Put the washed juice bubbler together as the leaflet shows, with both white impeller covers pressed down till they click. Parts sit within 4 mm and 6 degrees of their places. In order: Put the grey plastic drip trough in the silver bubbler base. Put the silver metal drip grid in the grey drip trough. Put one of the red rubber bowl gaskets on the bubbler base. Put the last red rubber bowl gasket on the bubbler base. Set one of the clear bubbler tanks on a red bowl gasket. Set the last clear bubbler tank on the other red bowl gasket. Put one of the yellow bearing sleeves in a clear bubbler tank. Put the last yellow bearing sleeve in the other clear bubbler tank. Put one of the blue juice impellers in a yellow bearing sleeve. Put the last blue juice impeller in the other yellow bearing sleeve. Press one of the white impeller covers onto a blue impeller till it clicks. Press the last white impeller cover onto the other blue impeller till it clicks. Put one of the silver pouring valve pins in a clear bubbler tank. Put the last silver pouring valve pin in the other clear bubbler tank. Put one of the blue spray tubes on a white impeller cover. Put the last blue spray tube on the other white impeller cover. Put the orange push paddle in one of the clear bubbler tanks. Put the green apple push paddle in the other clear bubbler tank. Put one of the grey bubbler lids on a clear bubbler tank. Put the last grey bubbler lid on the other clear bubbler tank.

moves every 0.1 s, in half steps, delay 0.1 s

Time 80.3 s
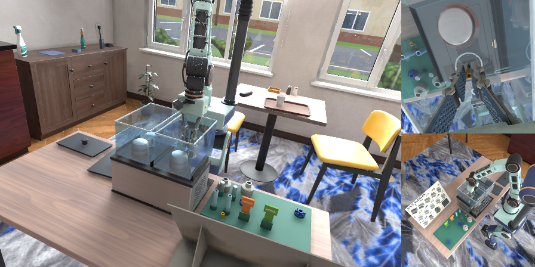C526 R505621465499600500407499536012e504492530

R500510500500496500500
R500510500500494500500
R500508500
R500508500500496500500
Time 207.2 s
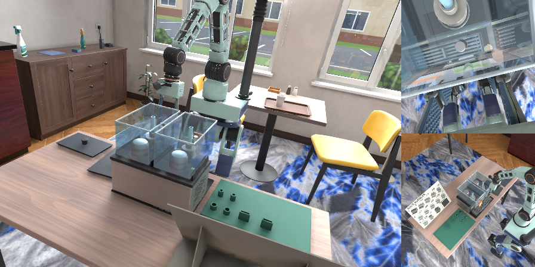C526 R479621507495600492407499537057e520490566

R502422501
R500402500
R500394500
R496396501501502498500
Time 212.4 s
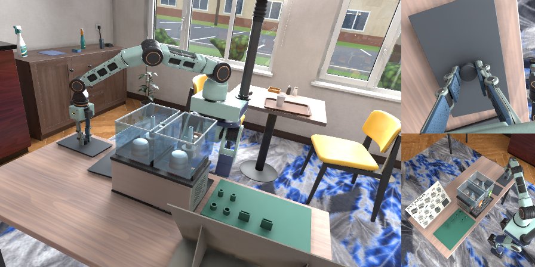C526 R377669536500600500540500591030e454558548

R503456499
R508436494500496500500
R520430492501494498500
R532422485501486498500
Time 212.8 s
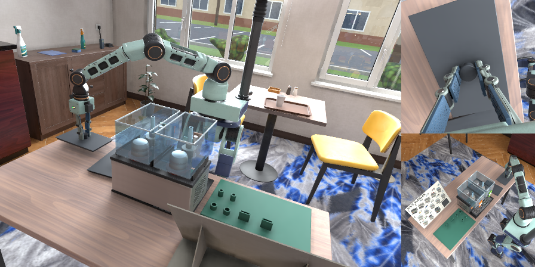C526 R379657535500600500538500592030e457548547

R543416478500478500500
R549414474500476500500
R551414473501478498500
R553410473501478498500
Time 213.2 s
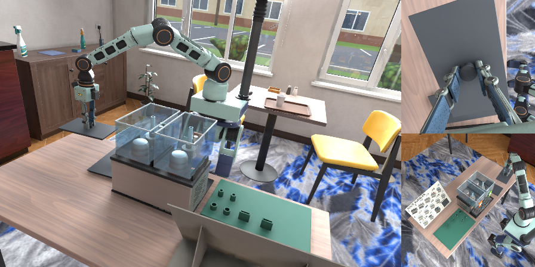C526 R389639530499600500522501597030e468531546

R553412473501476498500
R551412473501476498500
R551412473501478498500
R551412473501478498500
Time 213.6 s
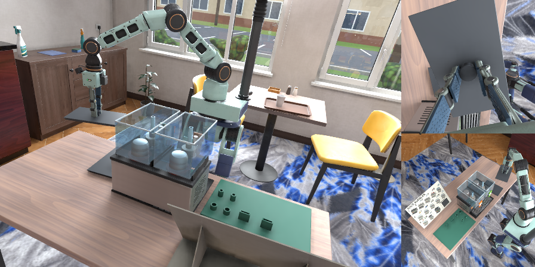C526 R401620524499600500505500600030e479517547

R553410473501476498500
R551414475501476498500
R551412473501478498500
R554414470501478498500
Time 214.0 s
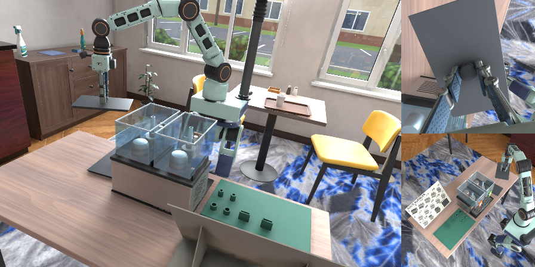C526 R412601519500600500487500599030e491507550

R559418469501474498500
R566434467500470500500
R573450463500468500500
R577470460501466498500
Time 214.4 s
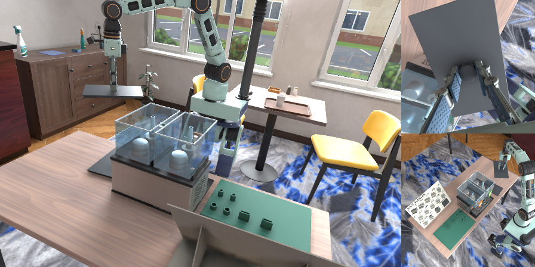C526 R426586511499600500466500594030e502499555

R579484459501464498500
R582496458501464498500
R581500459501464498500
R580502457501464498500
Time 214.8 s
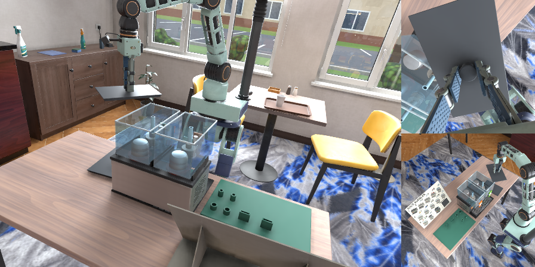C526 R444584502500600500442499581030e510496557

R584502456500464500500
R583502460500464500500
R583500458499462497500
R582502458499464497500
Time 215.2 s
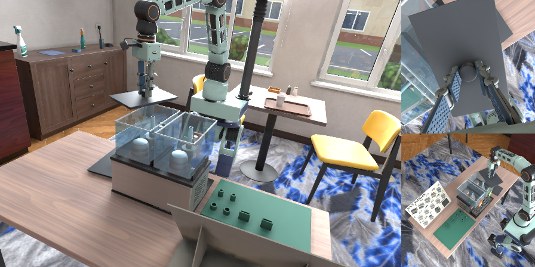C526 R462585493500600500421500562030e516493559

R581502459501464498500
R573500463500466500500
R559504469500470500500
R539516479499482497500
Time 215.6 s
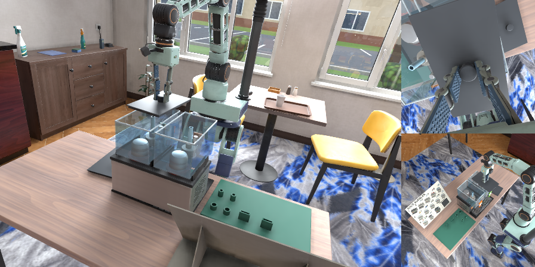C526 R478586485499600500408499540030e520493559

R520526490499494497500
R508518496
R503504499500500500500
R500498500
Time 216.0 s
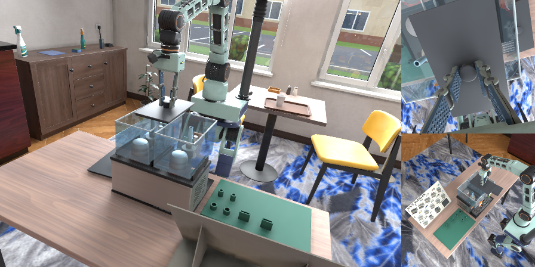C526 R481589484500600500407500537030e520493558

hold
R496500499
R478500489
R457502477
R441502468
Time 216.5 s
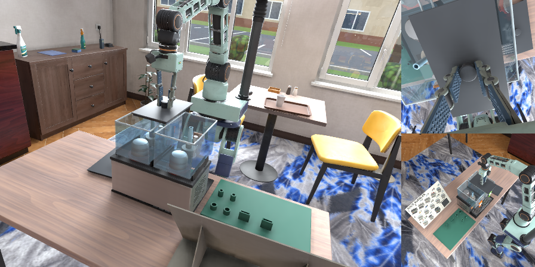C526 R476589481500600500407500537030e517495554

R439506467499500502500
R454512479
R480520491
R496522499
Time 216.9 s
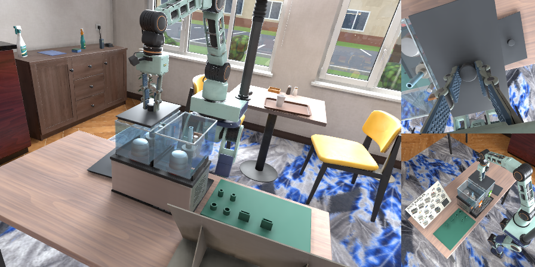C526 R466592476500600500407500537030e512499547

R500520500
R500512500
hold
hold
R500502500500500500514
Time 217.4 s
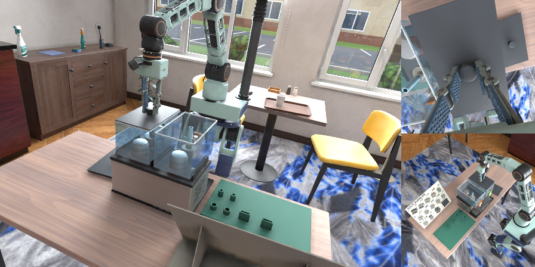C526 R466595476499600500407500537030e512499547

hold
R500502500
hold
R500488500
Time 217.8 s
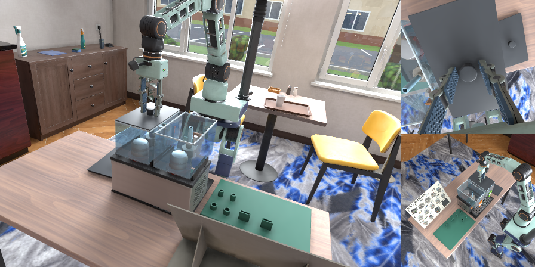C526 R466595476500600500407500537044e512499547

R500466500
R499442502
R497424503
R476440515
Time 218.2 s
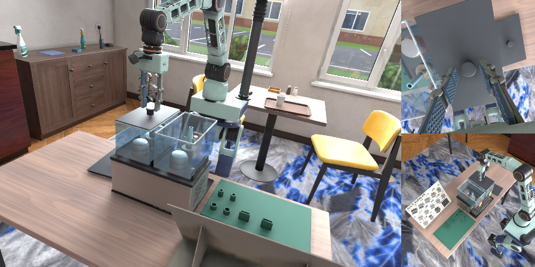C526 R466586476499600500407500537044e513498550

R446480537500496500500
R423512553501494498503
R417522559501494498500
R422532556500496500500
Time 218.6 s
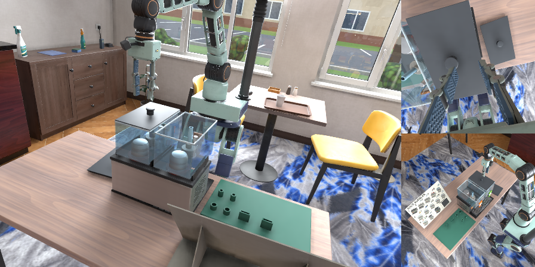C526 R454582485500600500406500534047e508498552

R428546552500496500500e476508496
R439562543502496501500e475512492
R454576531501496503500e472516489
R466588525
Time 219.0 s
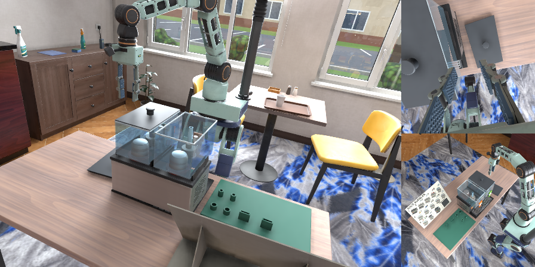C526 R439594495500600500405500531047e502501551

R474594521
R477596518500498500500
R479594514
R478596516
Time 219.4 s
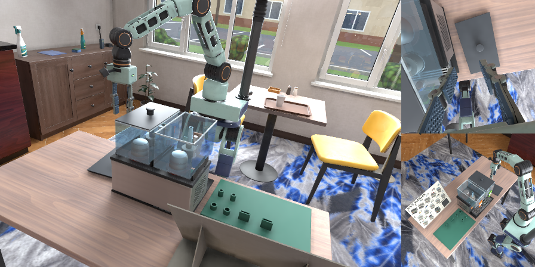C526 R434615499501600500405500530047e495507546

R478594516499498502500
R478594516
R478596516
R478592516
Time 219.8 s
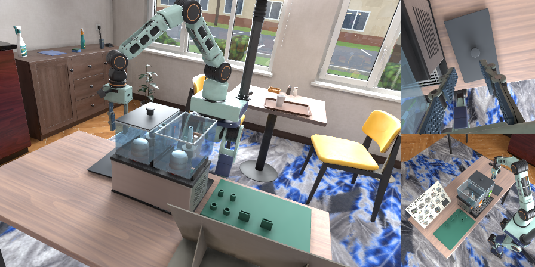C526 R429636503500600500404500529047e486515542

R478586516499498502500
R484572509
R492554506
R497532503
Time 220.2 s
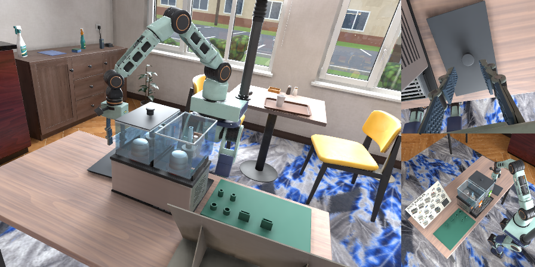C526 R425654505500600500404500528047e478524539

R499512502
hold
hold
R501518496
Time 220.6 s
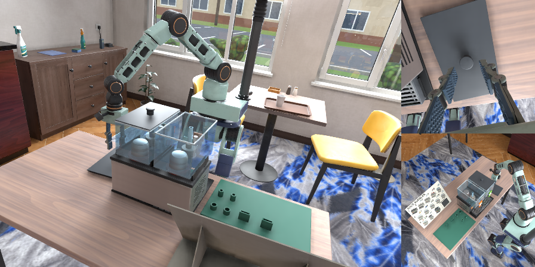C526 R425656506500600500404500528047e478525539

R504538495
R504550495
R501546496
R500536500
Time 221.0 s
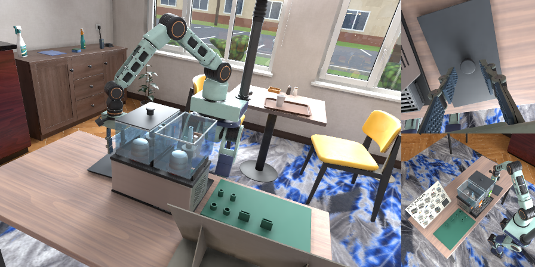C526 R425664505500600500404500528047e475530536

R500526500
R500512500
hold
hold
